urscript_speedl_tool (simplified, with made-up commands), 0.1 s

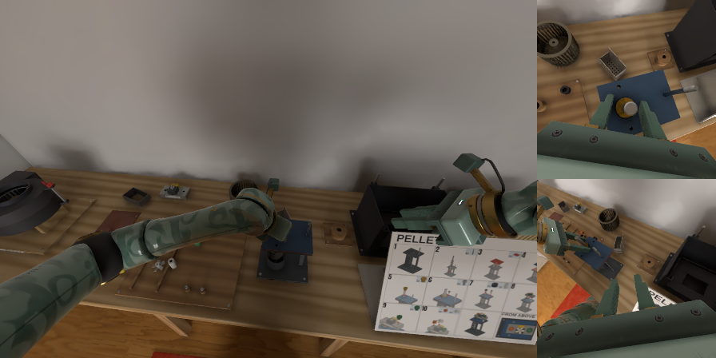R 283 350 261, -40 76 51, 79 0 62, 27. L 27 489 335, 29 86 42, 82 0 -57, 44. Base. Camera 699, 0 67 74, 100 0 0

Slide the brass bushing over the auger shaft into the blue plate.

right: speedl(in_tool([0.000, 0.000, 0.000, 0.00, 0.00, 0.00]), a=5)
right: rq_move(192)
left: speedl(in_tool([0.000, 0.000, 0.000, 0.00, 0.00, 0.00]), a=5)
left: rq_move(152)
set_base([0.000, 0.000, 0.00])
